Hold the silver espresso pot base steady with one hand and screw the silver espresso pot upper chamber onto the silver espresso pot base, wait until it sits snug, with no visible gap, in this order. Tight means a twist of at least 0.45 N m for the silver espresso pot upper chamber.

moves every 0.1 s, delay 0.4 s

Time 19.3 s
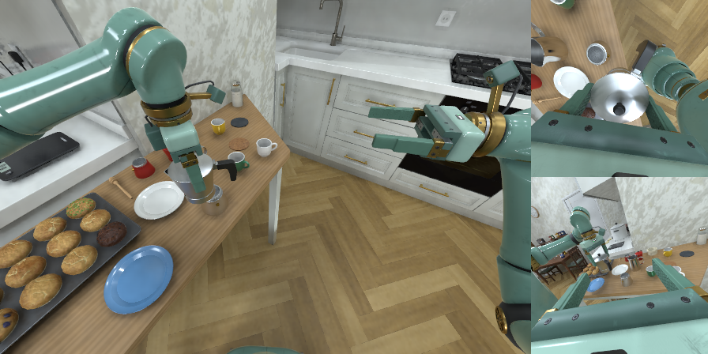C546 R545549328406509533534512593110e605594258 L461573322500600500550500414087e397538297

R453544505496504493500e474513498
R453544505498503493500
R453544505499502493500
R453544505500501492500
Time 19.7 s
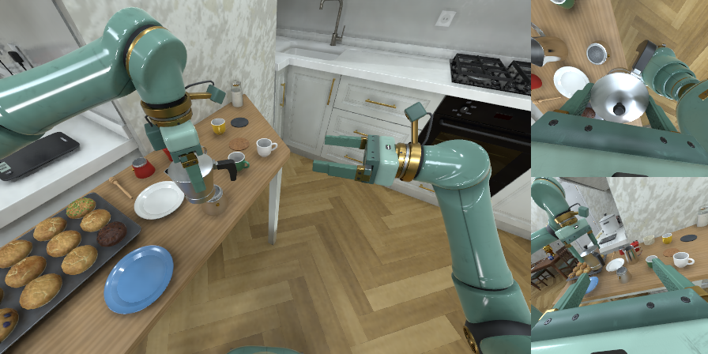C546 R526567330410517540543518589110e595603255 L461573322500600500550500414087e397538297

R453544505501501492500
R452544505503500492500e465508500
R454542504504499493500
R460536503504499494500
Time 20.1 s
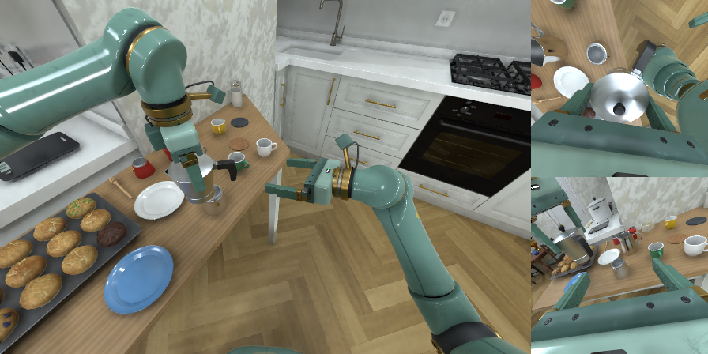C546 R505587333414527543548516586110e583608255 L461573322500600500550500414087e397538297

R467530503505499495500
R478521502504499496500
R487513501502499497500
R494506501
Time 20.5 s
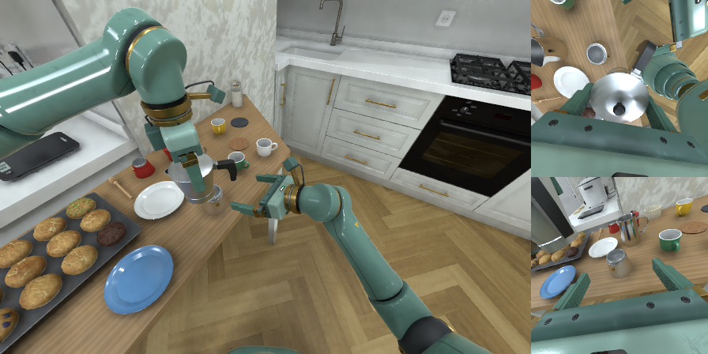C546 R484605335417535543548508587110e569611255 L461573322500600500550500414087e397538297

hold
hold
hold
hold
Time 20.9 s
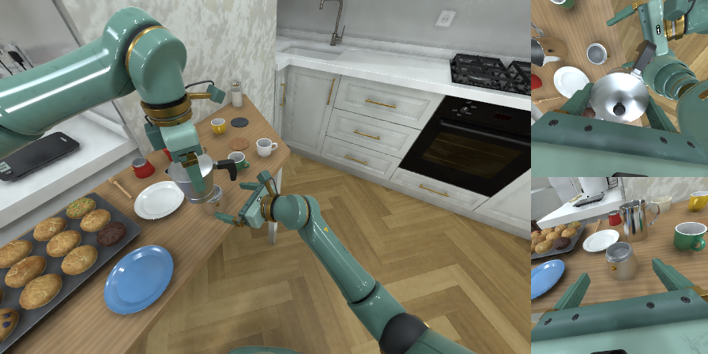C546 R474615336418537544547500588110e561611256 L461573322500600500550500414087e397538297

R497503501502500503492
R493506504503500506500
R487510508505500509500
R482513511506500512500
R479512512505501510500
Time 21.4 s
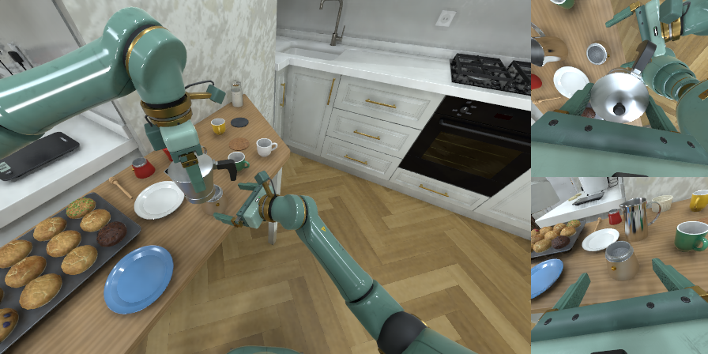C546 R473615336418537544547500588110e561611256 L461573322500600500550500414087e397538297

R479508513504501506500
R480505511503501504500
R482504509502500503500
R487502507501500502500
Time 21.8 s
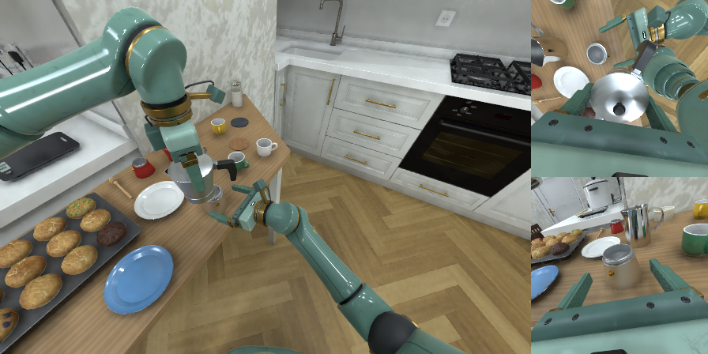C546 R467621340414522546547501588102e557611256 L461573322500600500550500414087e397538297

R493501504
R497500501
R499500500
hold
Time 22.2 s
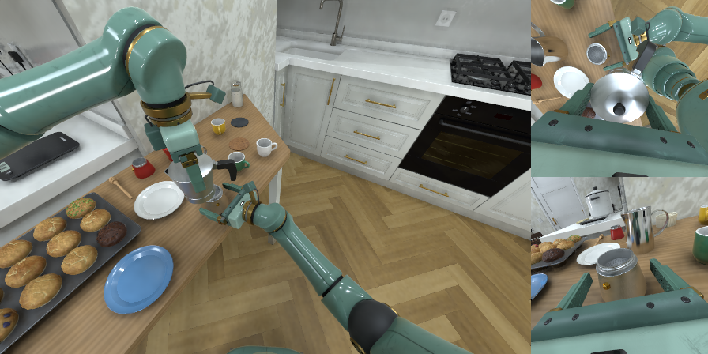C546 R458623345413515546547500588102e549608260 L461573322500600500550500414087e397538297

hold
R500499499500500500460
R500499499500500501460
R500500499500500501460
R500500499500500500490
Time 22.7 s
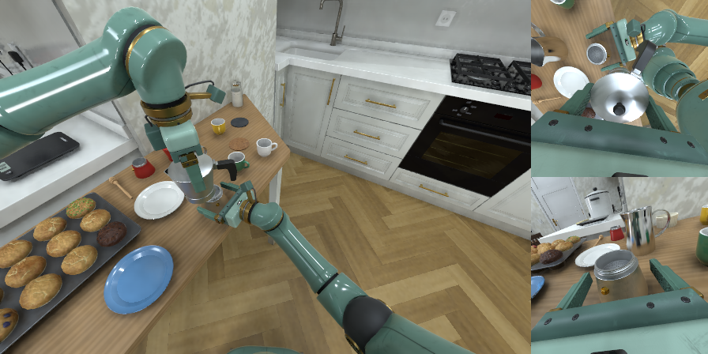C546 R457623346413514547547500588102e546607261 L461573322500600500550500414087e397538297

R500500499500500500490 L500500500
R500500500500500500490 L500503504500499500500
L499508509500497500500
L498516519500494500500
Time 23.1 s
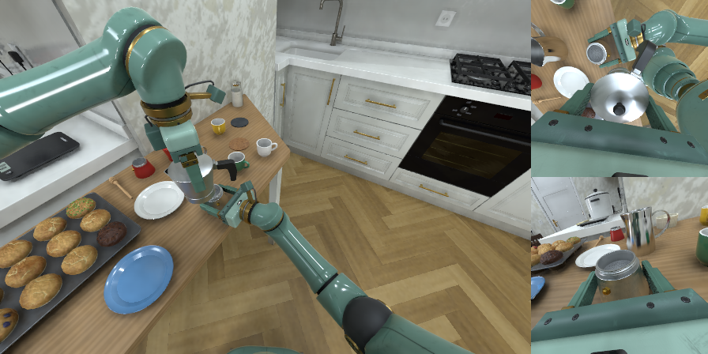C546 R457623346413514547547500588076e546607261 L461573322500600500550500414087e397538297

L496524527501491499500
L496530534501489499500
L495533537501488500500
L496530532501489500500
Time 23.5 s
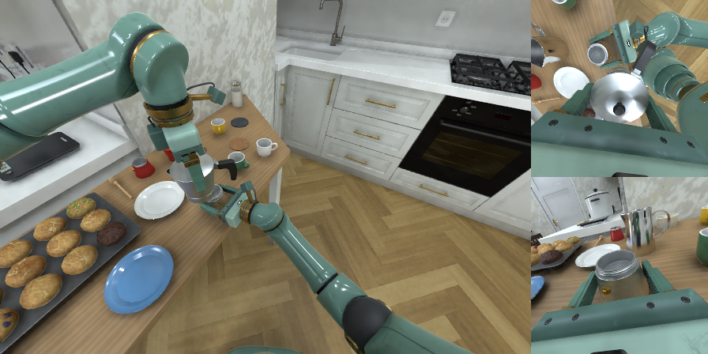C546 R457623346413514547547500588076e546607261 L461575324500600499552500415087e397539298

L497525523501492500500
L498517512501495500500
L500510504501497499500
hold
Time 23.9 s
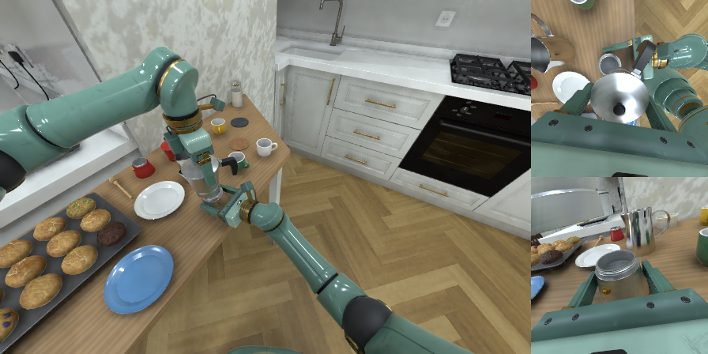C546 R457623346413514547547500588076e546607261 L459588338500600499565500424087e400546299

hold
hold
L499502500
L498506501
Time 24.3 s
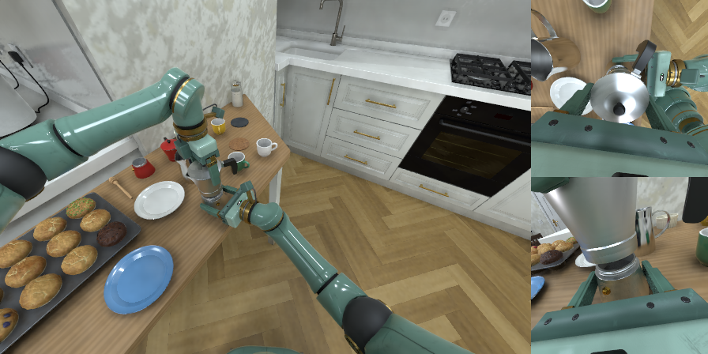C546 R457623346413514547547500588076e546607261 L458597344500600500571500430087e403551299

L498508501
L499509501
L500507500
L500505499
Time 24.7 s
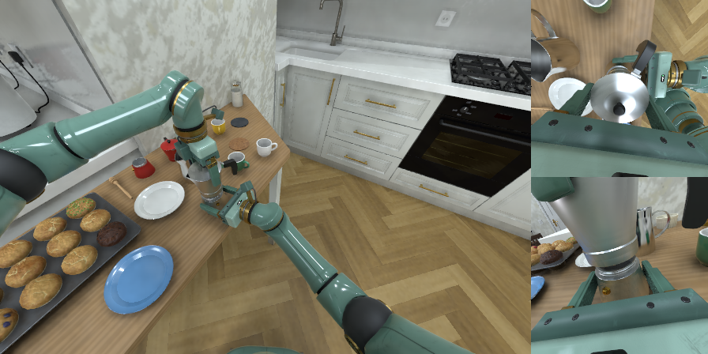C546 R457623346413514547547500588076e546607261 L458598344500600500571500430087e402552299

hold
L500502500
hold
hold
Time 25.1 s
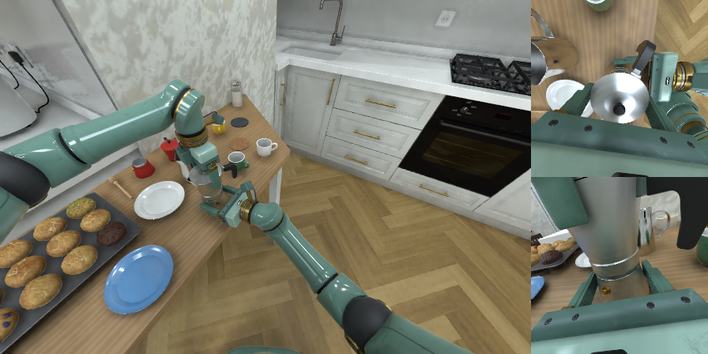C546 R457623346413514547547500588076e546607261 L457601345500600501571500430087e402554299

L500502499499511500500
L500502499499525500500
L500502499500538500500
L500502499500547500500
L499502500499552501500
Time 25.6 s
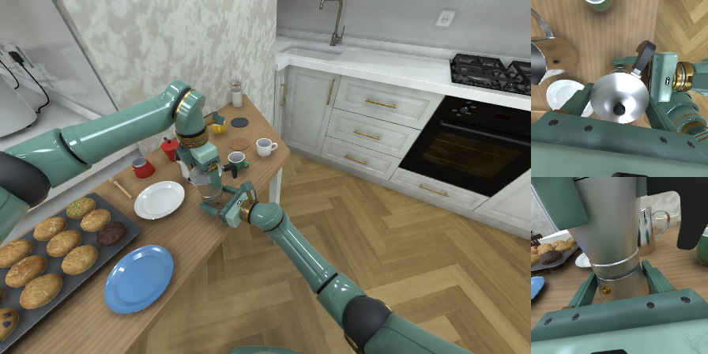C546 R457623346413514547547500588076e546607261 L457602345500600501570501428087e402554299

L499502500500553501500
L499502500500553501500
L499502500500553501500
L499502500500552501500
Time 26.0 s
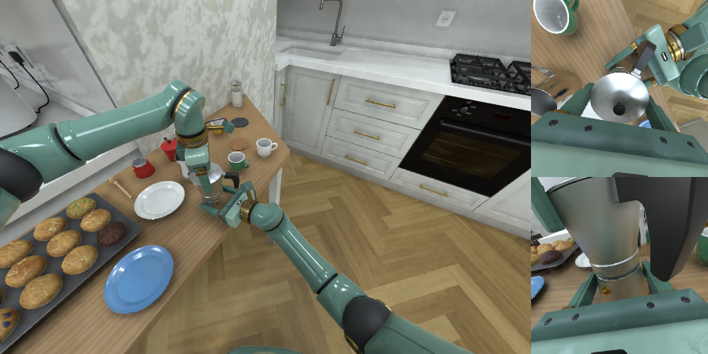C546 R457623346413514547548500588076e546607261 L458602345501600501517500401087e402551299

L499503500500552501500
L499503500500553501500
L499503500500553501500
L499503500500553501500
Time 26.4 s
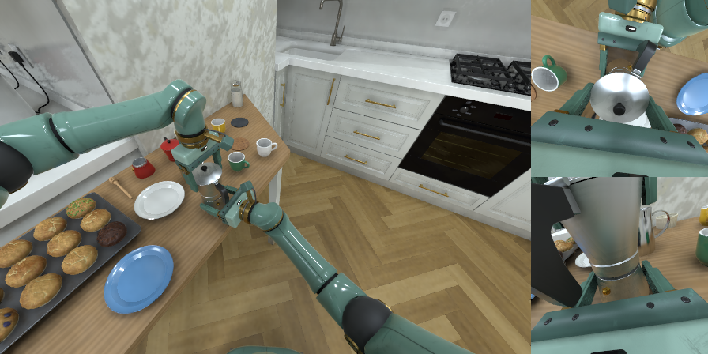C546 R457623346413514547548500588076e546607261 L457602345500600500442500419087e401546300

L499503500500553501500
L499503500500553501500
L499503500500553501500
L499503500501553501500
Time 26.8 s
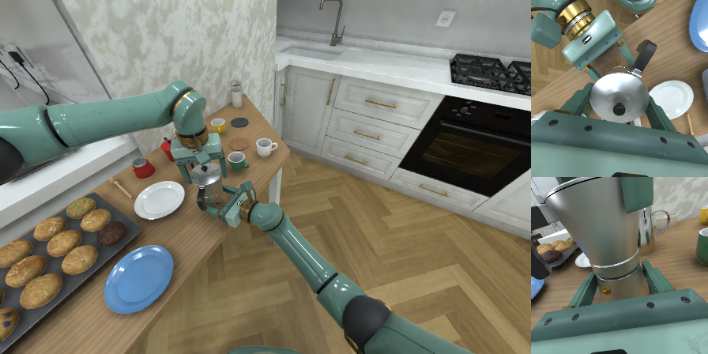C546 R457623346413514547548500588076e546607261 L457602345501600500401501484087e401542300

L499503500501553501500
L499503500501552502500
L499503500501552502500
L499503500501553501500
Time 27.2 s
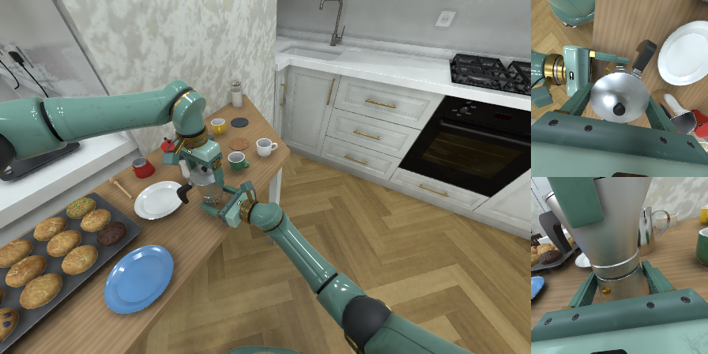C546 R457623346413514547548500588076e546607261 L457602345501600500419501559087e401538300

L499503500502553501500
L499503500502553501500
L499503500502553501500
L499503500502553500500
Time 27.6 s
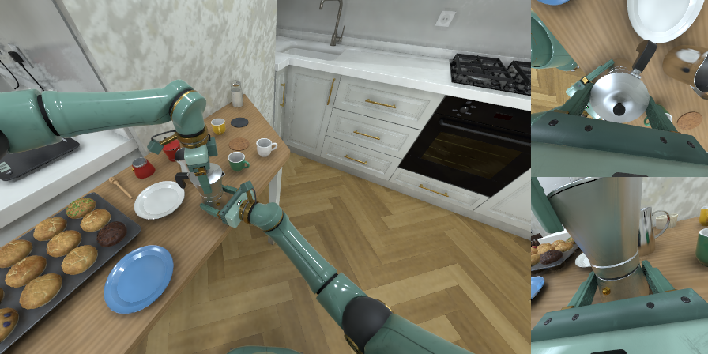C546 R457623346413514547548500588076e546607261 L457602345501600499485501599087e402535300

L500503500502553500500
L500503500502552500500
L500504500501551499500
L500503499500543499500
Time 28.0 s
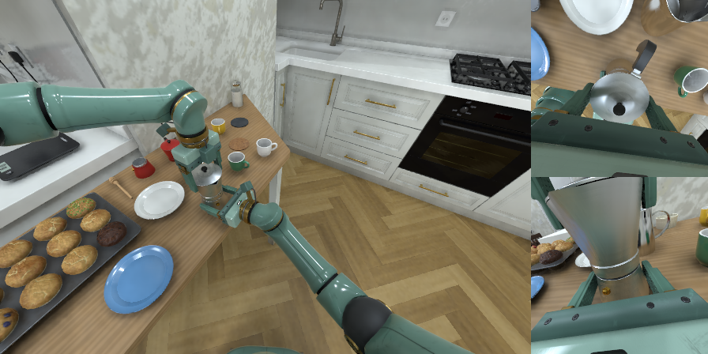C546 R456623346413514547548499588076e546607261 L457602345500600499560501580087e403531300

L500503499500532499500
L500503499500518499500
L500504499500506499523
hold
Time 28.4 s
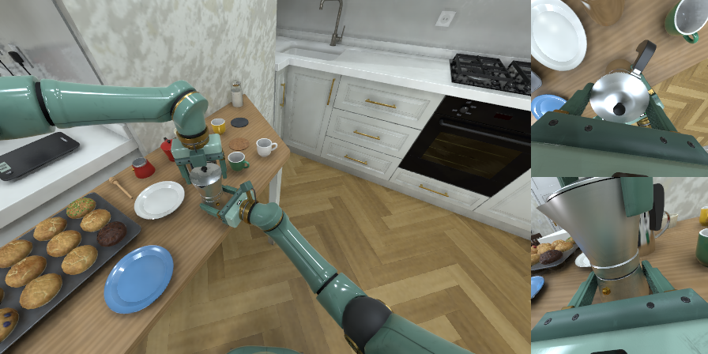C546 R456623346413514547548500588076e546607261 L457602345499600500599501517087e404529301

hold
hold
L500498499500499499500
L500491500500491500500
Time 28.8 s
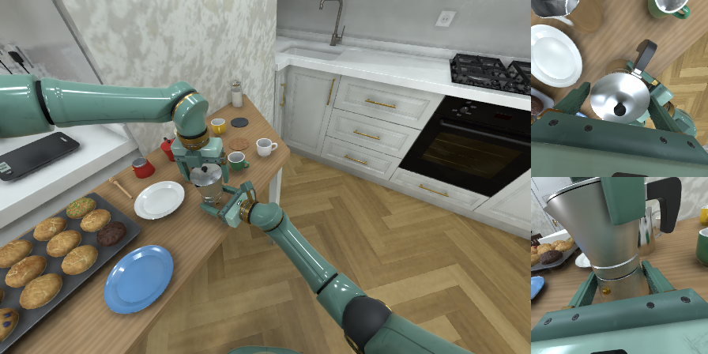C546 R457623346413514547548500588076e546607261 L457603345499600500600501495110e404528301

L500484500500482500500
L500483500500470500500
L500485500500460500500
L500491500500454500500
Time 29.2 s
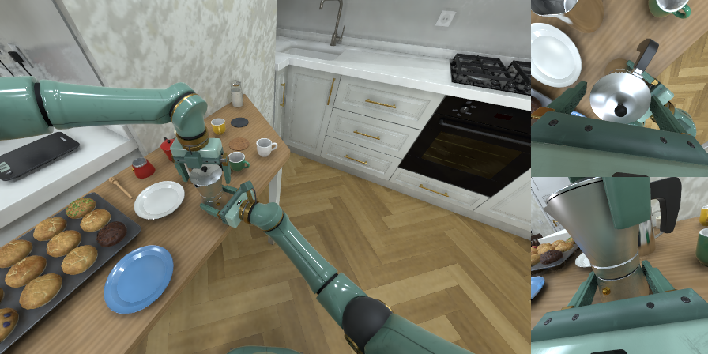C546 R457623346413514547547500588076e546607261 L457602344500600500600500497110e404528300

L500497500500450500500
L500500500500449499500
L500499500500448499500
L500500499500448500500
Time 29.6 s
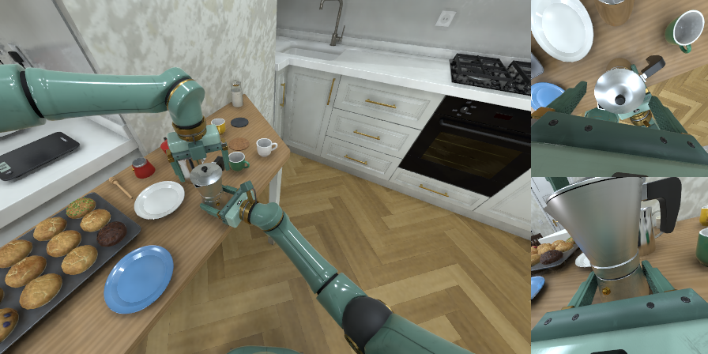C546 R457623346413514547547500588076e546607261 L457595345500600500589500546110e403526300

L500500499500449500500
L500500499500449500500
L500500500500448500500
L500500500500448500500
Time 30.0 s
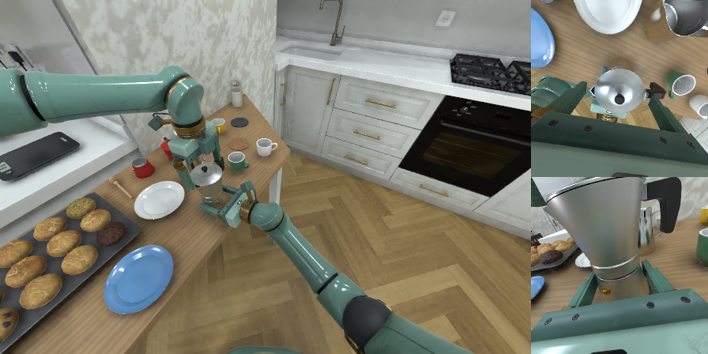C546 R457623346413514547547500588076e546607261 L457595345500600500531500595110e402528300

L501499500500448499500
L500499500500448500500
L500500500500448500500
L501500499500449500500
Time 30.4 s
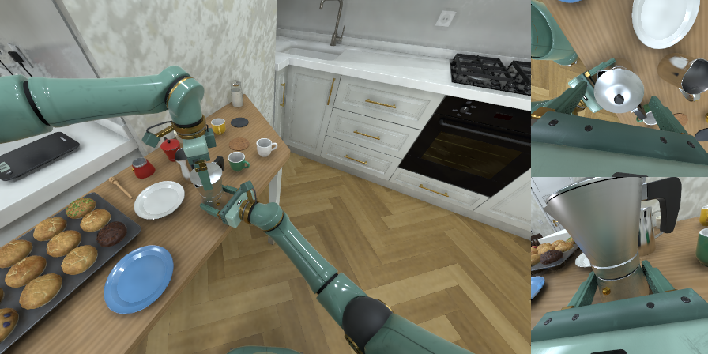C546 R457623346413514547547500588076e546607261 L457595345500600500455500589110e402530300

L500500499500448500500
L500500500500448500500e499512500
L500499500501449500500
L500500500500448500500
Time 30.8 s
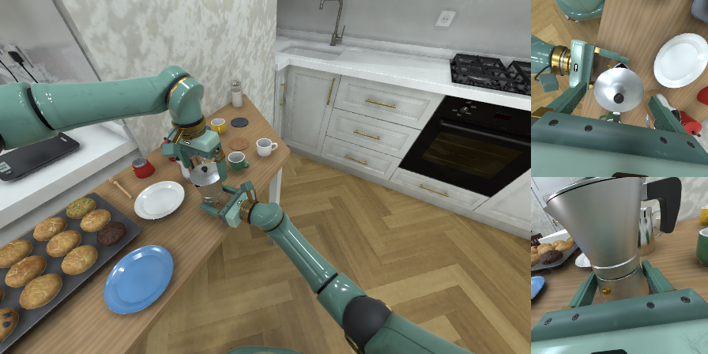C546 R457623346413514547547500588076e546607261 L457595345500600500405500531110e402534300

L500499500500448499500
L500500500500448499500
L500500499500448500500
L501499499500449500500
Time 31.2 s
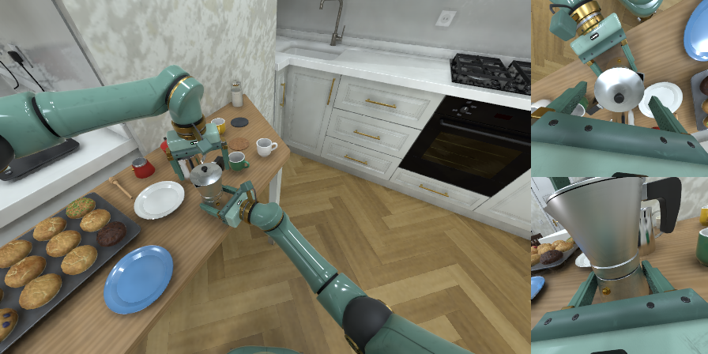C546 R457623346413514547547500588076e546607261 L457595345500600500411500455110e401538300

L501500500500449500500
L500500500500449499500
L500501500500449499500
L500507500500452500500
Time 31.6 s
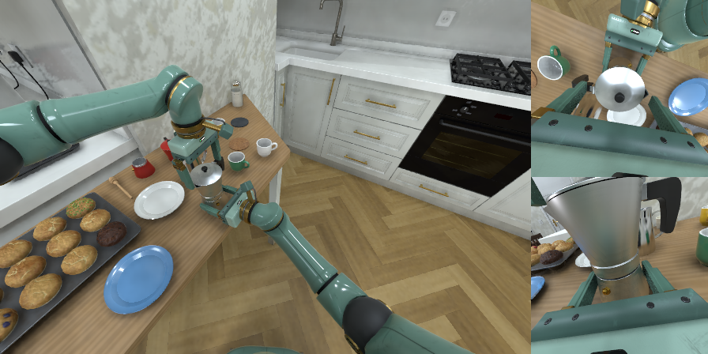C546 R457623346413514547547500588076e546607261 L457595345500600500469500405110e401542299

L500514500500456500500
L500516500500466499500
L500513500500476499500
L501507499500488500500
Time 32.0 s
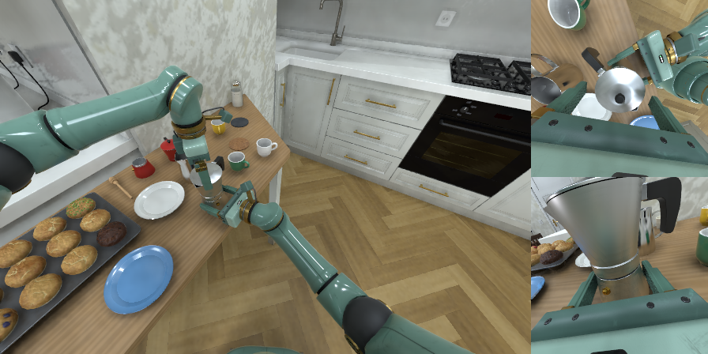C546 R457623346413514547547500588076e546607261 L457596345500600500544500410110e401546299

L501502499500496500460
L500500500500500500460
L500500500500501500460
L500500500500501500460
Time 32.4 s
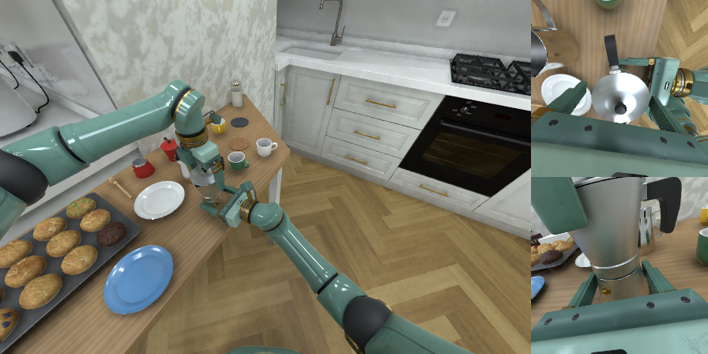C546 R457623346413514547547500588076e546607261 L457602345500600500580500439110e402553299

R501500499 L500500500500500500490
L500500500500500500490
L500500500500500500490
hold
hold
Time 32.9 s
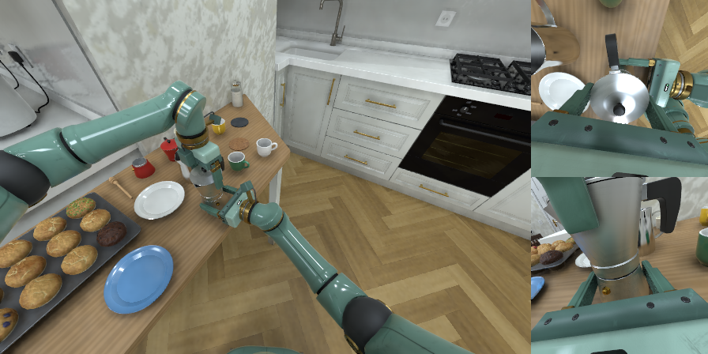C546 R457623346413514547547500588076e546607261 L457602345500600500580500440088e402554299

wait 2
L499500500500512500500
L499500500500525500500
L499500500500538501500
L499500500500548501500
L499501500501553501500
L499501500501554501500
L499501500501554501500
